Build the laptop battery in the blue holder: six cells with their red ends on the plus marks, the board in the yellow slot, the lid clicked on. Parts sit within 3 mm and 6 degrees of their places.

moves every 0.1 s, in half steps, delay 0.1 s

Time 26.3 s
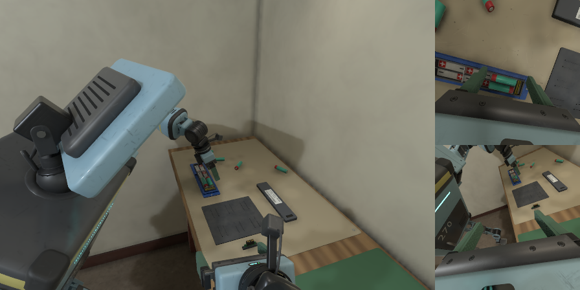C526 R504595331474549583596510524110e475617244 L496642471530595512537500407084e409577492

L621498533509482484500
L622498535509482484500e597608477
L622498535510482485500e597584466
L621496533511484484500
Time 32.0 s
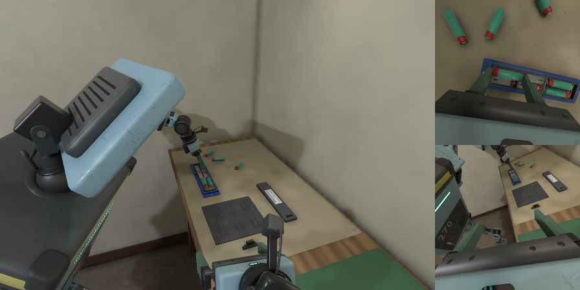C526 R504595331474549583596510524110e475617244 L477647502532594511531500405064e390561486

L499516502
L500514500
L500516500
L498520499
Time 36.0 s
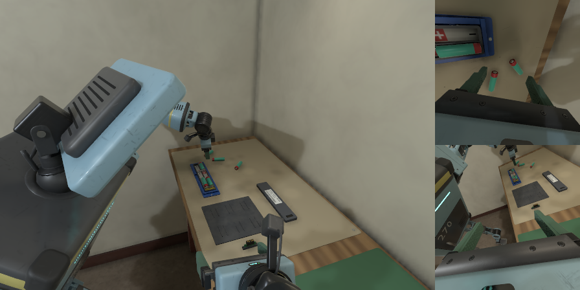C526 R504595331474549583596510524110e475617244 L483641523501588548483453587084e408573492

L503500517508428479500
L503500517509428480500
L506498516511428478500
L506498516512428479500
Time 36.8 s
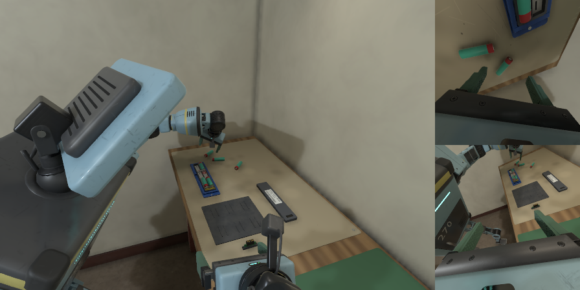C526 R504595331474549583596510524110e475617244 L485640530476585546406467512084e422596493

L504498515520428482500e548538485
L504498515520430482500e550528484
L504498515521432483500e546508486
L504504512522434486500e542490488
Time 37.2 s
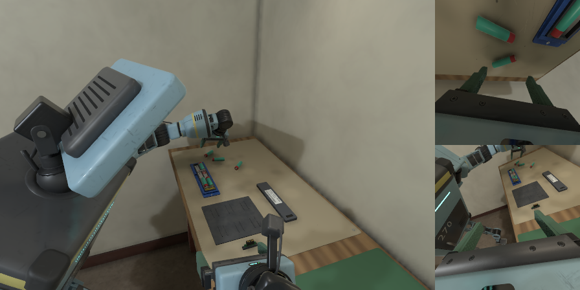C526 R504595331474549583596510524110e475617244 L485640533464584541411482458084e432605489

L504508512521440488500e540486489
L503520510516454492500
L503528507512470494500
L502522504505484496500
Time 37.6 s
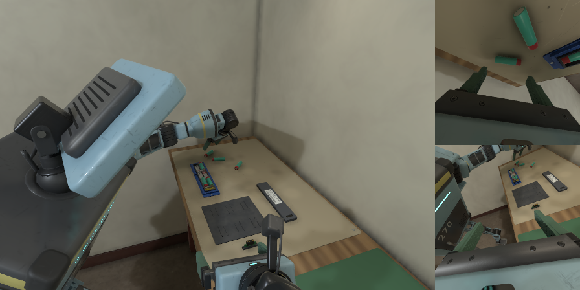C526 R504595331474549583596510524110e475617244 L486643536454582534438497422084e441604486

hold
hold
hold
hold
L494514501503502500500
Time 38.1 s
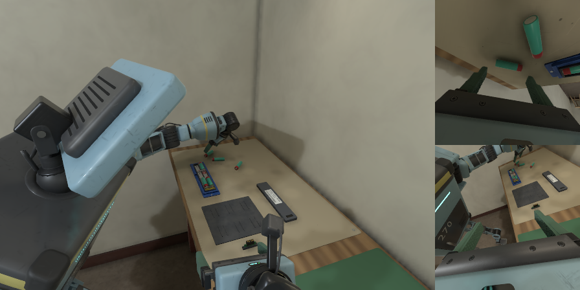C526 R504595331474549583596510524110e475617244 L486645536453582532443500418084e443605485

L489530502503504500495
L489534502501504498500
L493528503501502498494
L498516503
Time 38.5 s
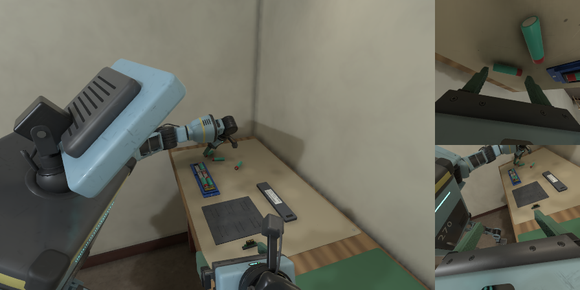C526 R504595331474549583596510524110e475617244 L485650536454582534442501419079e439607487

L500508500500500500482
hold
hold
hold
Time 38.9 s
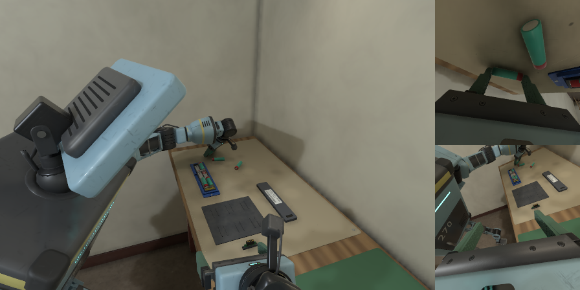C526 R504595331474549583596510524110e475617244 L484652537454582535442502419064e439607487

L500500500
L500492500
L500480500
L498454499496506502500
L498434496492518504500
L497442490486544510500
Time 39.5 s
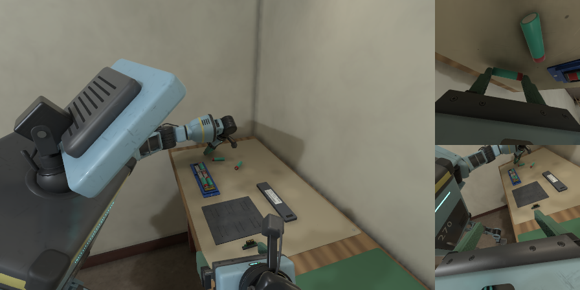C526 R504595331474549583596510524110e475617244 L484648536454582535440500420064e438606487

L493464485480568515500
L493484483476580520500
L494496481475582522500
L492502480477582523500
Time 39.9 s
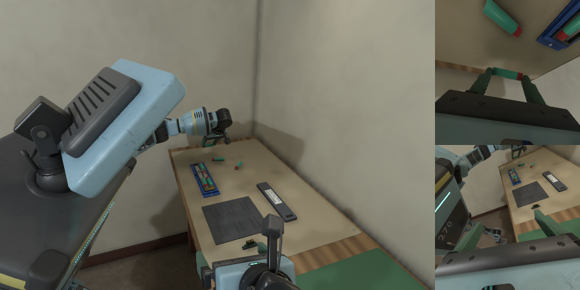C526 R504595331474549583596510524110e475617244 L483638534464583543412484456064e429599491

L492502480478584524500
L492500480480584525500
L494500481483582525500
L494502481483582525500e456458501
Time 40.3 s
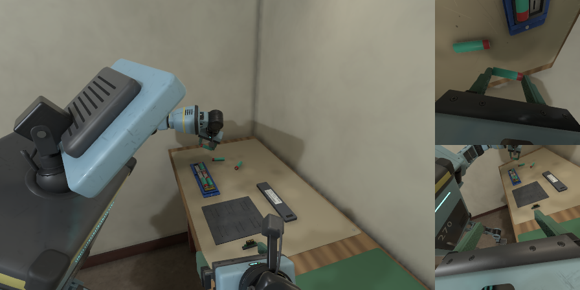C526 R504595331474549583596510524110e475617244 L482639529478585549408465520064e417590493

L492502480484584526500e457464499
L493500478489584526500
L493500478492584526500
L493502478493586527500
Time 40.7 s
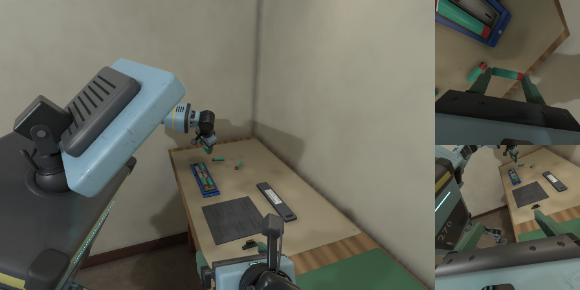C526 R504595331474549583596510524110e475617244 L481639525493587549446455572064e408581493

L493500478494586525500
L493500478496584527500
L493500478499586526500
L493500478500586524500
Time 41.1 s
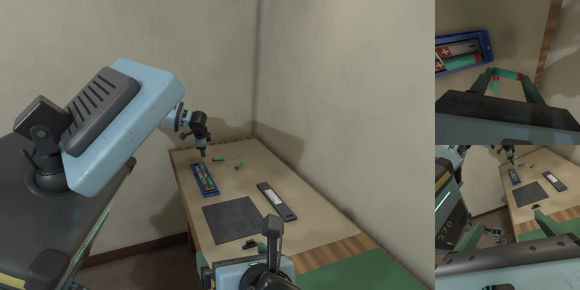C526 R504595331474549583596510524110e475617244 L479639520507589546509453588064e400573491

L492500477502586526500e471480489
L492500477504586525500
L493500475504586522500
L492500477507586522500
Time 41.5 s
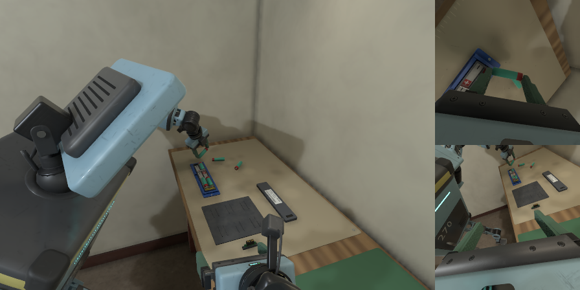C526 R504595331474549583596511524110e475617244 L478639515518590540569459560064e394568489

L492500477507586522500
L491500474508586520500e478488489
L490502476511588520500e477492491
L492500477512588518500e479492492
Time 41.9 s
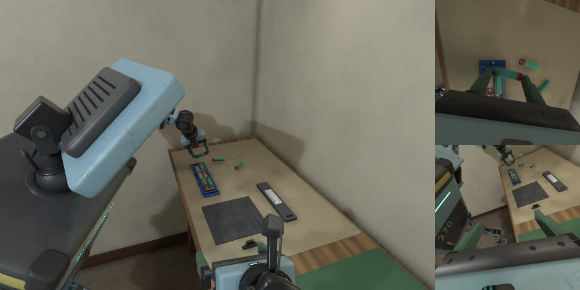C526 R504595331474549583596510524110e475617244 L476639510526592530596472503064e389563486

L492500477513588516500e481494492
L490500476512588514500e481498492
L488500475512586514500e480500493
L492502477514582512500e485504497
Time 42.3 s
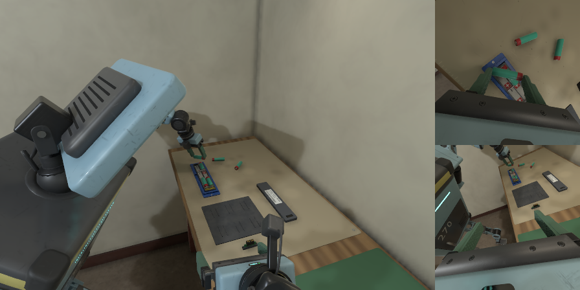C526 R504595331474549583596511524110e475618244 L474639505532593520579486441064e385562484

L492510480512574511500
L493522485509556509500
L494530491507536505500
L498522496503516502500
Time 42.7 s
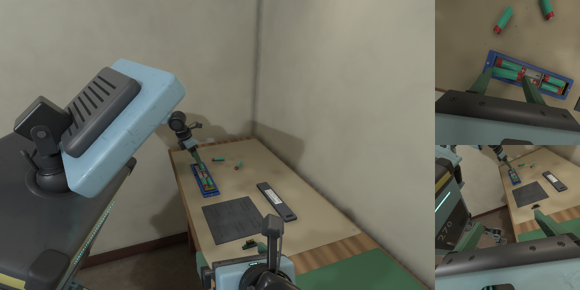C526 R504595331474549583596510524110e475617244 L472642500532594511538498408064e383563484

L500508500
hold
hold
hold
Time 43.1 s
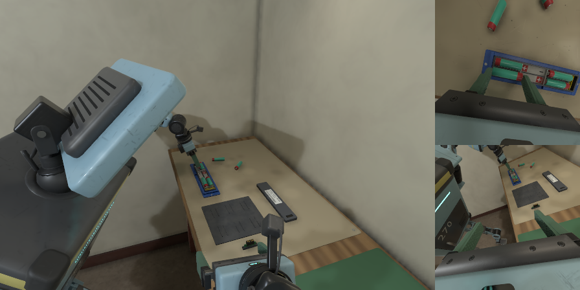C526 R504595331474549583596510524110e475617244 L472645500532594511532500405064e383564484

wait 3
L496510499490500532500
L493520500479500561500
L497522498480500549500
L500518497491500520500
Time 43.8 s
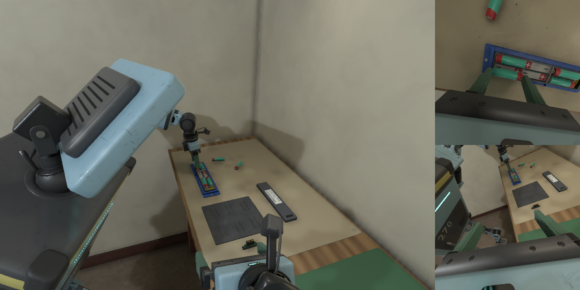C526 R504595331474549583596510524110e475617244 L471648500506600501532499405064e393567488

L497514498
L495514497
L497522498
L497526498
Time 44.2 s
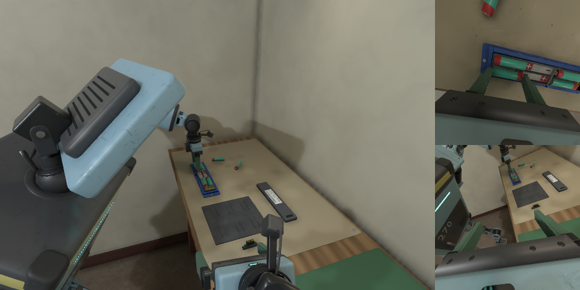C526 R504595331474549583596510524110e475617244 L471649500503600500532499405064e397570490

L494522498
hold
hold
L494508498
L494502498499500504510
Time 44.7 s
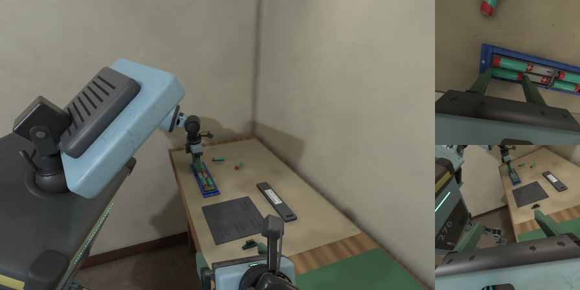C526 R504595331474549583596510524110e475617244 L471651500503600500532499405064e398570490

L494500498498500503506
L496500499499500502500
hold
L500498500
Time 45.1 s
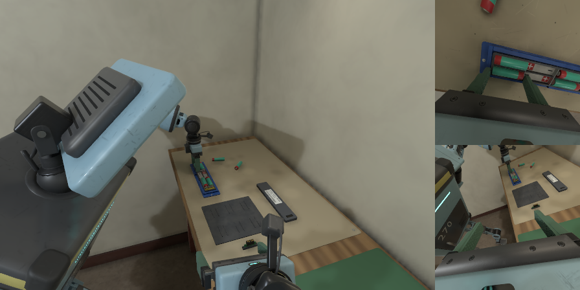C526 R504595331474549583596510524110e475617244 L470651500502600499532498405070e397570490

L500492500
L503482495
L522478472492500497500
L539482452486500495500
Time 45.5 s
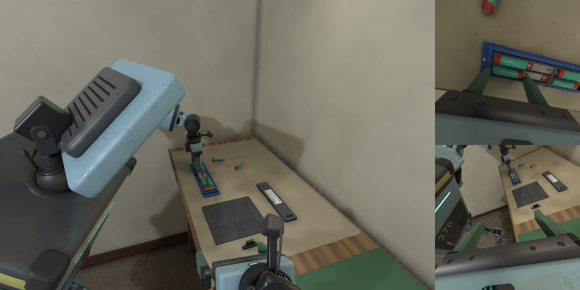C526 R504595331474549583596510524110e475617244 L471649499502600499532498405070e397570490

L534496458
L519506477
L509510491
L502512497
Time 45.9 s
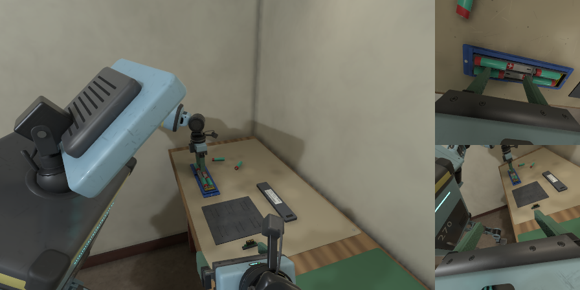C526 R504595331474549583596510524110e475617244 L477647491504600493532492405070e401573491

L500520500
L500524500
L500524500
hold
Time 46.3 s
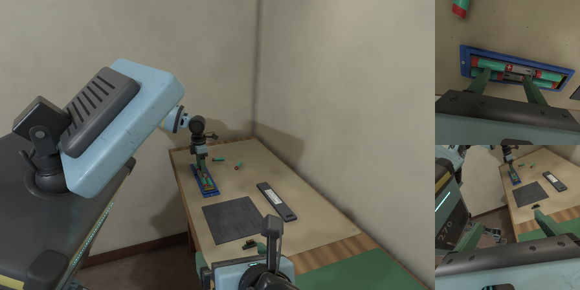C526 R504595330474549583596510524110e475617244 L477649491504600494532493405069e401574491

hold
L500508500
L500490500
L500472500
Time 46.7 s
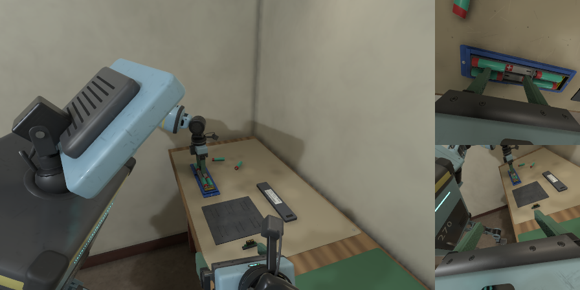C526 R504595331474549583596510524110e475617244 L478649491503600495532494405070e402574491

L502458501498496499514e491500499
L510466514507480500500
L521484529518464503500
L528496540525452503500
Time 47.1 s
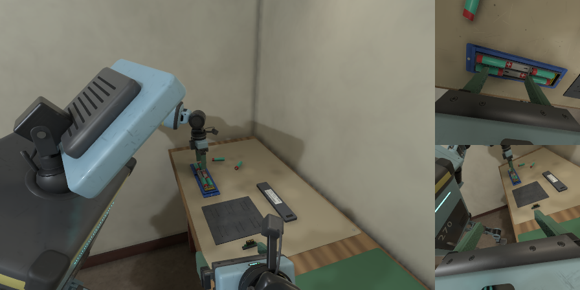C526 R504595331474549583596510524110e475618244 L478642492504600496538495408084e400573491

L530500541527446500500
L532500542529444496500
L532498542530444492500
L531498543530444489500
